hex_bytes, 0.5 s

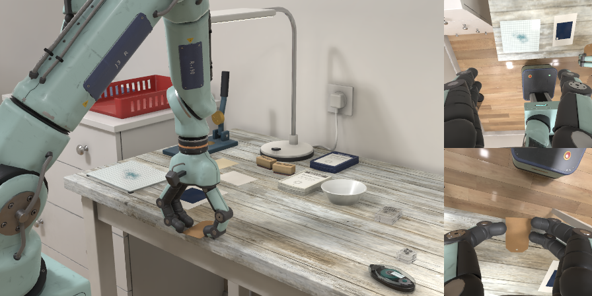R -67 535 1182, -1 100 1, -81 -1 58, 41, tips 0 -32 159, 15 32 160, -15 32 160. L -330 226 1494, 0 100 0, 71 0 -71, 152, tips 0 92 177, 15 -91 178, -15 -91 178. Camera 538, -1 29 96, 100 3 0

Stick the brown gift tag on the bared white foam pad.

8768138018057FC75DBED800800800800800800800800800800800800800800800000800800800800800800800800800
